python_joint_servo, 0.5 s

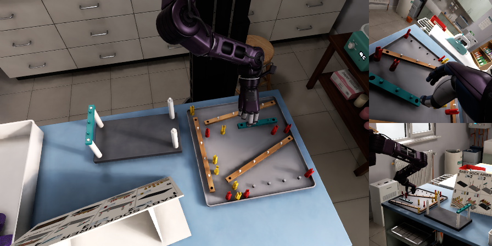R joints 66 19 -122 99 18 -74 121, 438 -33 80, 1 -1 -100, 99 -15 2, 32, tips 12 17 104, 20 61 105, 5 62 105, -8 33 55, -18 33 50. Torso joints 897. Base. Camera 879 -307 809, -53 7 -84, 17 99 -3
arm.servo_j([1.145, 0.336, -2.134, 1.720, 0.308, -1.284, 2.118])
arm.gripper.move(0.032)
arm.move_thumb(0.012, 0.017, 0.104)
arm.move_index(0.020, 0.061, 0.105)
arm.move_middle(0.005, 0.062, 0.105)
arm.move_ring(-0.008, 0.033, 0.055)
arm.move_little(-0.018, 0.033, 0.050)
torso.move(0.897)
base.move(0.000, 0.000, 0.000)

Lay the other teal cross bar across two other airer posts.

arm.servo_j([1.067, 0.215, -2.142, 1.584, 0.243, -1.203, 2.053])
arm.gripper.move(0.033)
arm.move_thumb(0.012, 0.016, 0.105)
arm.move_ring(-0.008, 0.033, 0.054)
arm.move_little(-0.017, 0.033, 0.050)
